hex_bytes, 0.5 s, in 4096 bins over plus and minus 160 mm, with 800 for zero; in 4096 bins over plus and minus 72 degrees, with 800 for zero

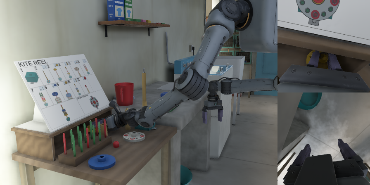R 432 498 1494, 0 100 0, 95 0 31, 94. L -223 409 1227, -89 24 40, 41 0 91, 30. Base. Camera 1147, -1 21 98, 100 3 0

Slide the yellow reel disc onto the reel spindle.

8008008008008008000007FE7E25548058007FAFFF800800800
